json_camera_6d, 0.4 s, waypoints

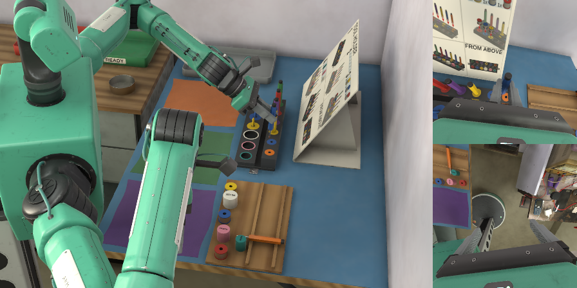R -80 146 1170, -8 80 59, 16 60 -79, 110. L 153 -76 1760, 76 59 27, -19 59 -78, 14. Base. Camera 1158, 0 -80 -60
{"right": {"position": [-0.080, 0.146, 1.170], "rotation": [0.983, -0.038, 0.177, 0.164, 0.597, -0.785], "gripper": 0.110}, "left": {"position": [0.153, -0.076, 1.760], "rotation": [0.622, -0.547, -0.561, -0.185, 0.593, -0.783], "gripper": 0.014}, "base": [0.000, 0.000, 0.000]}

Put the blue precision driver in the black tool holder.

{"right": {"position": [-0.080, 0.146, 1.170], "rotation": [0.983, -0.038, 0.177, 0.164, 0.597, -0.785], "gripper": 0.110}, "left": {"position": [0.156, -0.077, 1.792], "rotation": [0.567, -0.589, -0.576, -0.186, 0.590, -0.786], "gripper": 0.009}, "base": [0.000, 0.000, 0.000]}
